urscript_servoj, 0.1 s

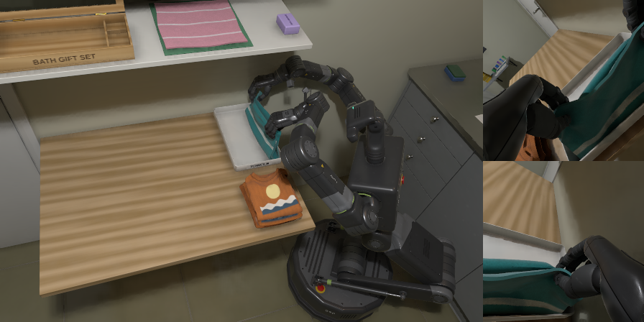R joints 114 51 -65 98 -102 71 -148, 639 -198 129, 15 19 -97, 93 30 20, 1, tips 19 43 122, 22 61 126, 5 56 125, -13 52 122, -28 53 109. L joints 146 0 -95 97 82 -104 114, 513 -52 128, 18 9 -98, -89 -41 -20, 2, tips 13 -41 123, 23 -58 126, 3 -59 126, -13 -53 122, -28 -53 109. Torso joints 84. Base. Camera 342 1040 1244, 16 -62 -77, -93 -36 9
servoj([1.9810, 0.8943, -1.1379, 1.7134, -1.7733, 1.2462, -2.5843]) # right
rq_move(254) # right
set_thumb([0.019, 0.043, 0.122]) # right
set_index([0.022, 0.061, 0.126]) # right
set_middle([0.005, 0.056, 0.125]) # right
set_ring([-0.013, 0.052, 0.122]) # right
set_little([-0.028, 0.053, 0.109]) # right
servoj([2.5557, 0.0051, -1.6639, 1.6877, 1.4390, -1.8179, 1.9920]) # left
rq_move(249) # left
set_thumb([0.013, -0.041, 0.123]) # left
set_index([0.023, -0.058, 0.126]) # left
set_middle([0.003, -0.059, 0.126]) # left
set_ring([-0.013, -0.053, 0.122]) # left
set_little([-0.028, -0.053, 0.109]) # left
set_torso([0.084])
set_base([0.000, 0.000, 0.0000])

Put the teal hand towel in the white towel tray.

servoj([1.9758, 0.8686, -1.1547, 1.6971, -1.7991, 1.2467, -2.5734]) # right
rq_move(255) # right
set_thumb([0.019, 0.067, 0.110]) # right
set_index([0.020, 0.040, 0.118]) # right
set_middle([0.005, 0.049, 0.122]) # right
set_ring([-0.013, 0.051, 0.122]) # right
servoj([2.5481, 0.0253, -1.6881, 1.6954, 1.4350, -1.7866, 1.9885]) # left
rq_move(255) # left
set_thumb([0.018, -0.067, 0.110]) # left
set_index([0.020, -0.041, 0.118]) # left
set_middle([0.004, -0.048, 0.121]) # left
set_ring([-0.013, -0.051, 0.121]) # left
set_base([0.000, 0.000, 0.0001])
